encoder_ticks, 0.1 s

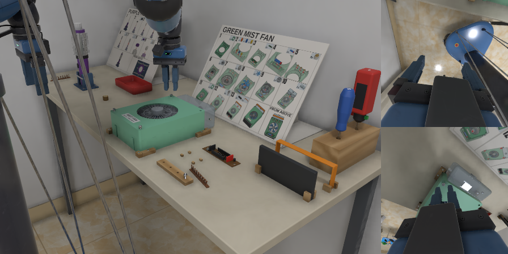R joints -21 26 59 0 -84 8, 554 -33 110, 1 0 -100, 23 -97 1, 18. L joints 4 -26 127 0 -101 -35, 275 229 167, 0 0 -100, -52 -85 0, 94. Torso joints 805. Base. Camera -393 -468 451, 84 33 -42, 36 -93 0
1806,2344,2717,2043,1091,2139,18,2094,1755,3490,2049,898,1647,94,805,0,0,2048

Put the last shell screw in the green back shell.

1810,2274,2843,2043,1029,2168,18,2093,1755,3490,2049,898,1647,94,805,0,0,2048
